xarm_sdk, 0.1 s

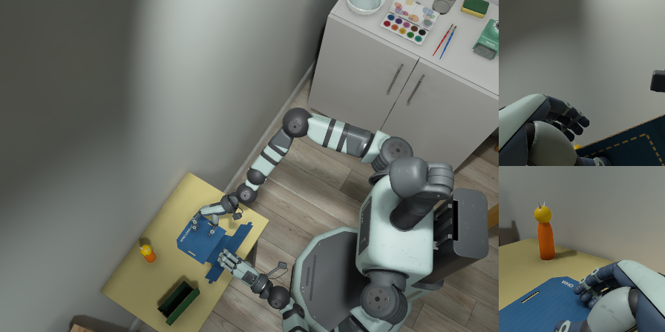R 615 18 25, 19 75 -64, 98 -17 9, 35, tips 13 16 105, 17 63 105, 4 63 106, -10 63 102. L 509 101 112, 71 -59 -38, -53 -10 -84, 40, tips 13 -13 104, 18 -66 105, 4 -66 105, -10 -66 102. Base. Camera 409 465 1681, 5 -39 -92, -99 -16 1
right.set_servo_cartesian([614.6, 18.5, 25.0, 171.9, -49.8, 86.4])
right.set_gripper_position(370)
right.move_thumb(12.8, 15.6, 104.8)
right.move_index(17.3, 63.3, 105.4)
right.move_middle(3.6, 63.3, 105.7)
right.move_ring(-10.2, 63.0, 101.9)
left.set_servo_cartesian([508.6, 101.4, 112.2, -114.3, -22.4, -120.0])
left.set_gripper_position(422)
left.move_thumb(12.6, -13.0, 104.4)
left.move_index(17.6, -65.6, 105.0)
left.move_middle(3.6, -65.6, 105.1)
left.move_ring(-10.5, -66.2, 101.9)
base.move(0.0, 0.0, 0.0)

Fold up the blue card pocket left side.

right.set_servo_cartesian([614.2, 17.9, 20.8, 172.7, -49.7, 85.8])
right.set_gripper_position(373)
right.move_thumb(12.9, 15.4, 104.8)
right.move_index(17.3, 63.5, 105.4)
right.move_middle(3.1, 63.2, 105.5)
right.move_ring(-13.1, 65.9, 102.8)
left.set_servo_cartesian([487.7, 109.8, 85.0, -116.7, -19.1, -120.2])
left.set_gripper_position(413)
left.move_thumb(12.5, -14.0, 104.4)
left.move_index(17.6, -65.8, 105.0)
left.move_middle(3.7, -65.2, 105.1)
left.move_ring(-10.5, -66.3, 101.9)
base.move(0.1, 0.1, 0.0)
